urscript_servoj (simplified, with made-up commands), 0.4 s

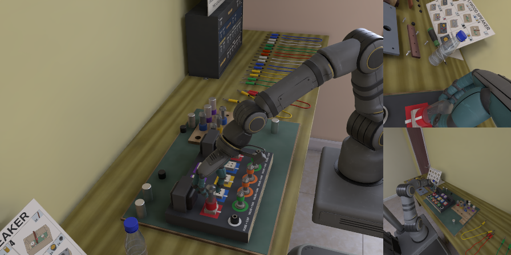R joints -49 13 -8 103 0 26 2, 426 332 123, 1 -1 -100, 77 64 0, 20, tips 13 21 105, 18 54 106, 3 55 105. Torso joints 460. Base. Camera 194 988 781, 32 -77 -55, -94 -35 -5
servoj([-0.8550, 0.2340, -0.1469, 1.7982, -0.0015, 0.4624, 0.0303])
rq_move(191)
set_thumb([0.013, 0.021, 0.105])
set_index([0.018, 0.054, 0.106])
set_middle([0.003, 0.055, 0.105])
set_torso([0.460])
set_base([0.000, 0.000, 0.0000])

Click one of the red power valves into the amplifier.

servoj([-0.8583, 0.2336, -0.1477, 1.7932, -0.0048, 0.4689, 0.0352])
rq_move(182)
set_thumb([0.013, 0.020, 0.105])
set_index([0.018, 0.056, 0.106])
set_middle([0.003, 0.057, 0.105])
set_base([0.000, 0.000, -0.0001])
